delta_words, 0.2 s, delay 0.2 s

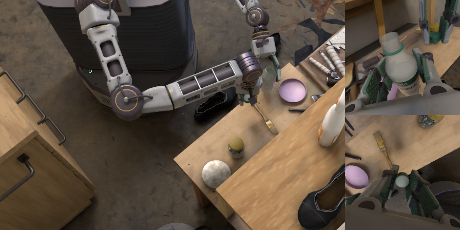R 76 1536 747, 1 100 1, -99 0 14, 27. L 161 1549 830, 13 38 -92, -99 -1 -14, 54. Camera 2081, -12 90 41, 99 13 0

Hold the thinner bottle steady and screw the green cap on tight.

R right 30 up 60 away 31 ccw 41 close 12 L right 0 close 11
